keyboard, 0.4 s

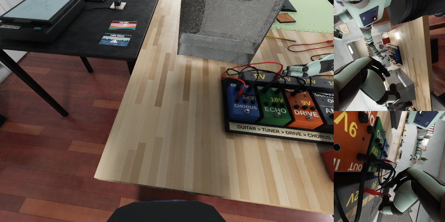R 409 357 399, -45 59 67, -87 -12 -48, 12, tips 14 22 90, 15 56 92, 6 37 62. L -377 201 236, 34 55 76, -91 1 40, 11, tips 14 -23 91, 14 -56 92, 5 -36 62. Base. Head -1 44. Camera 474, 0 84 54, 100 -1 0

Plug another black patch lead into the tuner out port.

R> d11 r58 s17
